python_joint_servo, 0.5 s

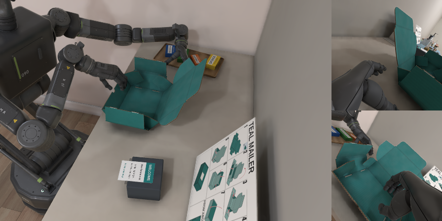R joints 79 8 -65 119 34 -94 57, 431 112 933, 20 14 -97, 81 54 24, 35, tips 15 22 124, 21 71 125, 4 73 125, -12 73 122, -28 74 109. L joints 57 49 -15 46 109 -93 -14, 550 405 862, -26 -82 -52, -95 30 0, 96, tips 15 12 123, 21 -106 124, 4 -107 126, -12 -107 122, -28 -104 102. Torso joints 189. Base. Camera 978 -587 1674, -29 64 -71, 89 45 4
right.servo_j([1.377, 0.141, -1.137, 2.084, 0.601, -1.639, 0.995])
right.gripper.move(0.035)
right.move_thumb(0.015, 0.022, 0.124)
right.move_index(0.021, 0.071, 0.125)
right.move_middle(0.004, 0.073, 0.125)
right.move_ring(-0.012, 0.073, 0.122)
right.move_little(-0.028, 0.074, 0.109)
left.servo_j([1.000, 0.852, -0.260, 0.805, 1.896, -1.624, -0.237])
left.gripper.move(0.096)
left.move_thumb(0.015, 0.012, 0.123)
left.move_index(0.021, -0.106, 0.124)
left.move_middle(0.004, -0.107, 0.126)
left.move_ring(-0.012, -0.107, 0.122)
left.move_little(-0.028, -0.104, 0.102)
torso.move(0.189)
base.move(0.000, 0.000, 0.000)

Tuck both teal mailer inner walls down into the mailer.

right.servo_j([1.186, 0.179, -1.290, 2.328, 0.205, -1.689, 1.335])
right.gripper.move(0.036)
right.move_middle(0.004, 0.072, 0.125)
right.move_ring(-0.012, 0.072, 0.122)
right.move_little(-0.027, 0.075, 0.109)
left.servo_j([1.007, 0.839, -0.264, 0.770, 1.895, -1.630, -0.238])
left.move_thumb(0.014, 0.012, 0.123)
left.move_index(0.022, -0.106, 0.124)
left.move_middle(0.004, -0.106, 0.126)
left.move_ring(-0.013, -0.107, 0.122)
